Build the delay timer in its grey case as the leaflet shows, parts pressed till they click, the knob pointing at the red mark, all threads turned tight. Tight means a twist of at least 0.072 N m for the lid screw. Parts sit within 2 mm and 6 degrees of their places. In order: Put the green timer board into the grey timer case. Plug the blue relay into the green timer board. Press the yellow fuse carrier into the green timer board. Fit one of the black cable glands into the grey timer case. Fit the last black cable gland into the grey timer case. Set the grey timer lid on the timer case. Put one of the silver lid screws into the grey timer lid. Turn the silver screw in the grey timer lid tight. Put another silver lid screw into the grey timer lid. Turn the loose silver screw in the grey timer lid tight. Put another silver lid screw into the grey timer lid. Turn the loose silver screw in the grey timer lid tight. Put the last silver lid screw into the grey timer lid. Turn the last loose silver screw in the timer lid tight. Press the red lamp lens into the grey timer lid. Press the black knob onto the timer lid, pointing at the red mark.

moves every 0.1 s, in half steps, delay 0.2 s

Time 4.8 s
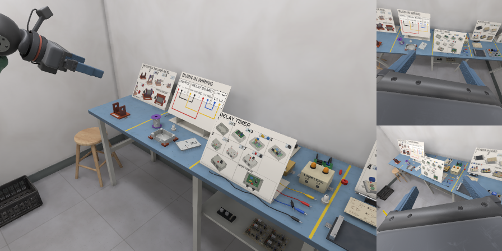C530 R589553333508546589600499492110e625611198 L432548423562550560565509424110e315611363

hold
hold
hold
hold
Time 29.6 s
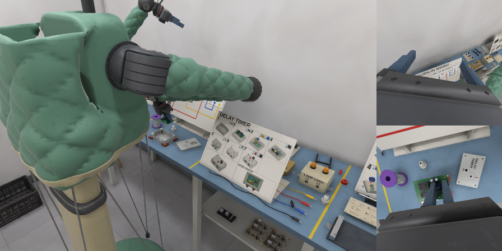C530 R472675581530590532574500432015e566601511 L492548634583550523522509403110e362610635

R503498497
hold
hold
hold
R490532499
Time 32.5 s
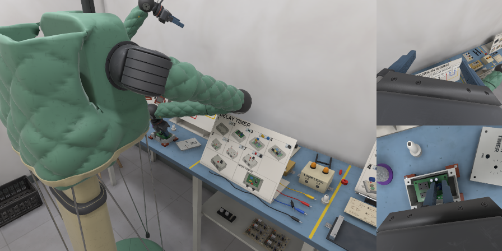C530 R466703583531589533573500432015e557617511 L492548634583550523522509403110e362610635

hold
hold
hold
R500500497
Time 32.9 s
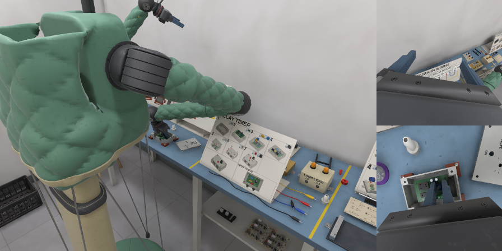C530 R466705583531589533573500432015e556618511 L492548634583550523522509403110e362610635

R500504497
hold
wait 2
R500498497
R500498497500500500510
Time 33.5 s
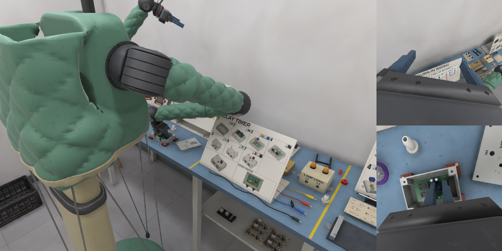C530 R466706583531589533573500432015e556618511 L492548634583550523522509403110e362610635

R500496497500500500509
hold
hold
R500494497
R500480497
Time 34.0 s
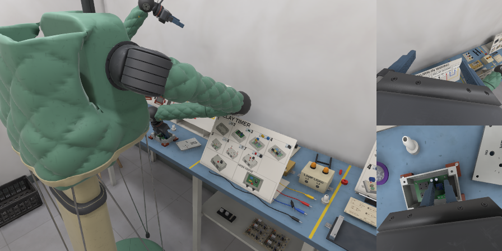C530 R466706583531589533573500432024e556618511 L492548634583550523522509403110e362610635

R501464498
R503444497e512470511
R505430497e518460510
R518414495e526454501
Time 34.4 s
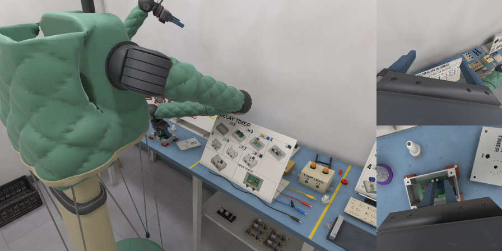C530 R467699583531589533573500432024e558615511 L492548634583550523522509403110e362610635

R531404492e538446490
R538396490e543438487
R540398490e539440486
R541396493500502500500e539440483
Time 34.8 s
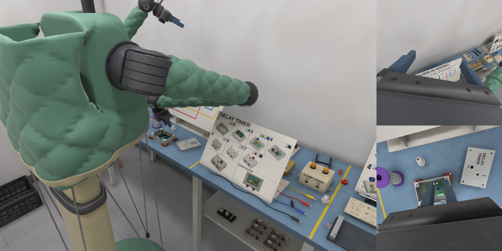C530 R472680582531589533573500432024e566603510 L492548634583550523522509403110e362610635

R542402492e538440481
R546410490e539442473
R553420488e542446465
R563428486
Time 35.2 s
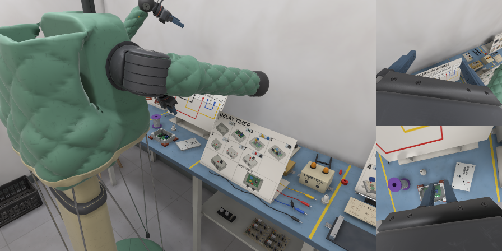C530 R481660580531589533573500431024e574591505 L492548634583550523522509403110e362610635

R569438486
R578448486
R585458485e544458432
R588470482e545462425
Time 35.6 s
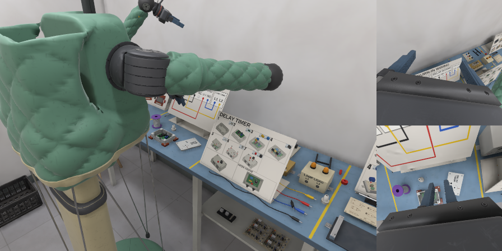C530 R496646578531589533572500431024e584580494 L492548634583550523522509403110e362610635

R597476481
R602488481
R609492482e535480408
R612496479e530482409
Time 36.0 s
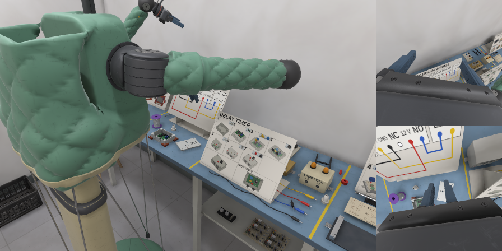C530 R516642575531589533573500431024e593574476 L492548634583550523522509403110e361610635

R609496479e524482415
R609498479e520486417
R608498480e516490421
R608496480e512492426
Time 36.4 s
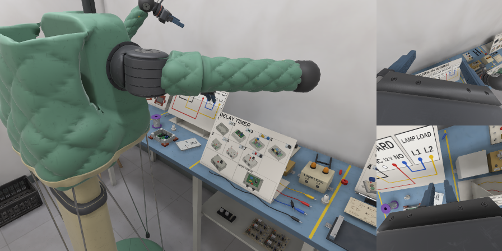C530 R540642571531589533572500431024e600569456 L492548634583550523522509403110e361610635

R609498479e511490427
R609496479501502498500e507492434
R610498477e505492440
R608498480e502494449
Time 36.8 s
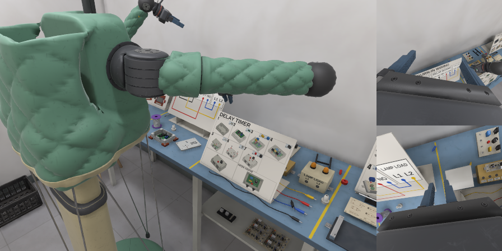C530 R563642567531589533572500431024e602566439 L492548634583550523522509403110e361610635

R611498480e501494453
R608496480e500492460
R609496479
R609496479
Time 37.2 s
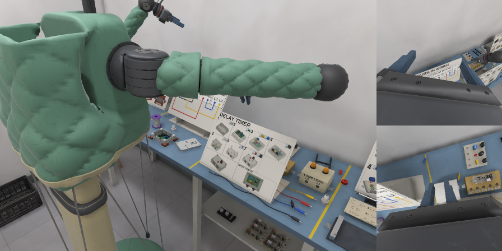C530 R586642564532589533572500430024e603564427 L492548633583550523522509403110e361610635

R609498479
R607504482e499500486
R605510481e500498494
R598520482
